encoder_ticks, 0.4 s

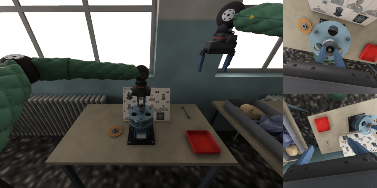R joints 133 59 -110 110 -65 99 -131, 663 -345 541, 0 0 -100, 0 100 0, 110. L joints 103 29 -102 106 99 -82 -105, 722 -1 291, 0 1 -100, -1 -100 -1, 26. Torso joints 677. Base. Head 0 30. Camera 154 -3 700, 86 0 -51, 0 -100 0
3560,2725,791,3304,1310,3170,558,110,3225,2375,887,3256,3177,1120,855,26,677,0,0,2048,2048,2390

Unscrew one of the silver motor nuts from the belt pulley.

3560,2724,791,3304,1310,3170,558,110,3223,2376,887,3257,3177,1122,859,0,677,0,0,2048,2047,2391
